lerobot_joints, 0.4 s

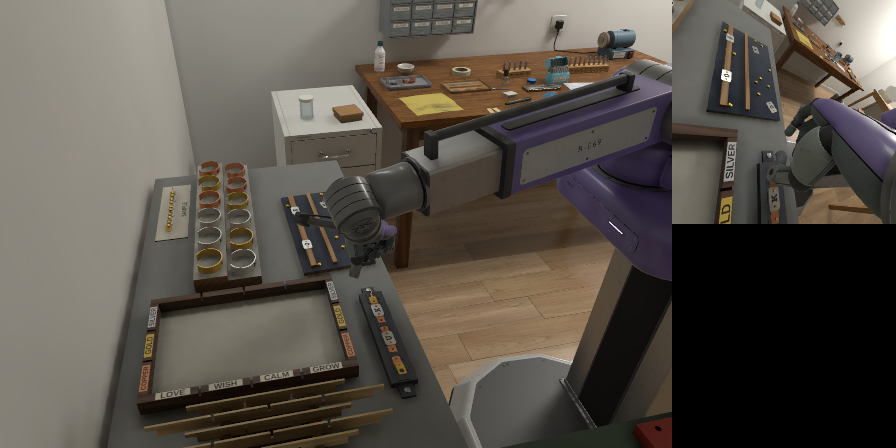R joints -14 84 106 -28 -108 129, 577 34 70, 0 0 -100, -47 -88 0, 10, tips 17 27 104, 18 69 106, 6 36 87, -8 31 78, -18 33 70. Torso joints 683. Base. Camera 726 741 652, -12 -82 -56, -99 15 -1
{"j1.pos": -13.7, "j2.pos": 83.8, "j3.pos": 105.7, "j4.pos": -28.3, "j5.pos": -108.4, "j6.pos": 128.8, "grip.pos": 11, "thumb_x.pos": 17.5, "thumb_y.pos": 27.2, "thumb_z.pos": 103.9, "index_x.pos": 17.9, "index_y.pos": 68.6, "index_z.pos": 105.7, "middle_x.pos": 5.9, "middle_y.pos": 35.8, "middle_z.pos": 86.6, "ring_x.pos": -8.4, "ring_y.pos": 31.1, "ring_z.pos": 78.0, "little_x.pos": -18.3, "little_y.pos": 32.5, "little_z.pos": 70.1, "t1.pos": 683.5, "forward.pos": 0.0, "left.pos": 0.0, "turn_left.pos": 0.0}

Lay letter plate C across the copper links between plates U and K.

{"j1.pos": -3.9, "j2.pos": 80.8, "j3.pos": 108.1, "j4.pos": -24.4, "j5.pos": -109.3, "j6.pos": 137.6, "grip.pos": 10, "thumb_x.pos": 17.4, "thumb_y.pos": 27.1, "thumb_z.pos": 103.9, "index_x.pos": 17.8, "index_y.pos": 68.6, "index_z.pos": 105.7, "middle_x.pos": 5.8, "middle_y.pos": 35.9, "middle_z.pos": 86.8, "ring_x.pos": -8.4, "ring_y.pos": 30.8, "ring_z.pos": 77.6, "little_x.pos": -18.1, "little_y.pos": 32.7, "little_z.pos": 70.6, "t1.pos": 683.5, "forward.pos": 0.0, "left.pos": 0.2, "turn_left.pos": 0.0}
